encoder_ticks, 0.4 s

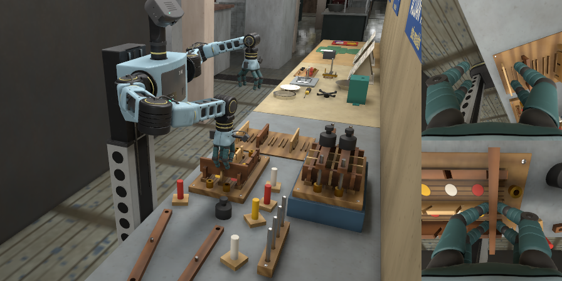R joints 92 47 -99 124 -94 83 -14, 380 -132 91, 1 -1 -100, 2 -100 1, 5, tips 19 -9 130, 19 13 130, -19 12 130, -19 -9 130. L joints 93 115 -75 119 -82 106 -15, 274 499 218, 0 0 -100, 94 -34 0, 73, tips 19 44 131, 19 -44 131, -19 -45 131, -19 44 131. Torso joints 687. Base. Camera 797 -1253 693, -36 85 -39, 92 39 0
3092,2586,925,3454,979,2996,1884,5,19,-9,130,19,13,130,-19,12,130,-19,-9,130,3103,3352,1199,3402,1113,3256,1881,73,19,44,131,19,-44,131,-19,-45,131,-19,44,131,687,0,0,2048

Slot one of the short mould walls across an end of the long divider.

3077,2584,914,3450,959,2983,1884,0,19,15,116,19,-22,107,-19,-22,108,-19,21,111,3103,3352,1199,3402,1113,3257,1882,73,19,45,131,19,-44,131,-19,-45,131,-19,45,131,687,0,0,2048
